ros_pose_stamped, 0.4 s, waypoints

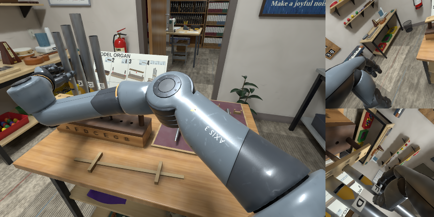R 791 39 268, 70 -72 -2, 72 70 -4, 19, tips 18 31 123, 25 66 124, 6 65 124, -14 43 56. L 458 442 287, 1 0 -100, -95 -31 -1, 68, tips 17 -4 124, 27 -89 125, 6 -89 125, -13 -40 66. Base. Head -25 33. Camera 131 -38 475, 76 -36 -54, -43 -90 0
right_pose: {position: {x: 0.7907, y: 0.0386, z: 0.2677}, orientation: {x: 0.263, y: 0.664, z: -0.286, w: 0.638}}
right_gripper: {position: 0.0185}
right_thumb: {thumb_x: 0.0175, thumb_y: 0.0306, thumb_z: 0.1232}
right_index: {index_x: 0.0252, index_y: 0.0660, index_z: 0.1243}
right_middle: {middle_x: 0.0056, middle_y: 0.0654, middle_z: 0.1241}
right_ring: {ring_x: -0.0136, ring_y: 0.0432, ring_z: 0.0562}
left_pose: {position: {x: 0.4582, y: 0.4421, z: 0.2874}, orientation: {x: -0.810, y: 0.587, z: -0.005, w: 0.003}}
left_gripper: {position: 0.0680}
left_thumb: {thumb_x: 0.0169, thumb_y: -0.0045, thumb_z: 0.1236}
left_index: {index_x: 0.0274, index_y: -0.0890, index_z: 0.1248}
left_middle: {middle_x: 0.0056, middle_y: -0.0891, middle_z: 0.1248}
left_ring: {ring_x: -0.0131, ring_y: -0.0402, ring_z: 0.0662}
base: {forward: 0.0000, left: 0.0000, turn_left: 0.000}
head: {pan: -0.441, tilt: 0.572}

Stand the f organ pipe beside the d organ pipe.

right_pose: {position: {x: 0.7909, y: 0.0382, z: 0.2590}, orientation: {x: 0.265, y: 0.664, z: -0.284, w: 0.638}}
right_gripper: {position: 0.0040}
right_thumb: {thumb_x: 0.0198, thumb_y: 0.0572, thumb_z: 0.1125}
right_index: {index_x: 0.0243, index_y: 0.0519, index_z: 0.1201}
right_middle: {middle_x: 0.0056, middle_y: 0.0527, middle_z: 0.1187}
right_ring: {ring_x: -0.0134, ring_y: 0.0423, ring_z: 0.0561}
left_pose: {position: {x: 0.4583, y: 0.4423, z: 0.2874}, orientation: {x: -0.810, y: 0.587, z: -0.005, w: 0.003}}
left_gripper: {position: 0.0679}
left_thumb: {thumb_x: 0.0170, thumb_y: -0.0041, thumb_z: 0.1235}
left_index: {index_x: 0.0278, index_y: -0.0896, index_z: 0.1248}
left_middle: {middle_x: 0.0056, middle_y: -0.0895, middle_z: 0.1248}
left_ring: {ring_x: -0.0134, ring_y: -0.0404, ring_z: 0.0648}
head: {pan: -0.438, tilt: 0.574}
